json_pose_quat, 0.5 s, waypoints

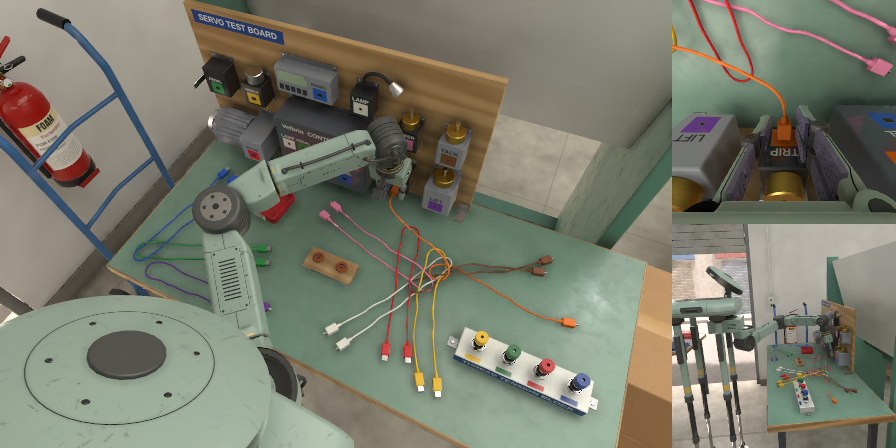R 824 22 90, 24 0 -97, -1 100 0, 31. Base. Camera 144 -228 1008, 48 30 -83, 45 -89 -6
{"arm": {"position": [0.824, 0.022, 0.090], "rotation": [0.119, -0.007, 0.993, 0.001], "gripper": 0.031}, "base": [0.000, 0.000, 0.000]}

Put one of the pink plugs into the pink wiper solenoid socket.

{"arm": {"position": [0.801, 0.025, 0.105], "rotation": [0.116, -0.018, 0.993, 0.002], "gripper": 0.051}}
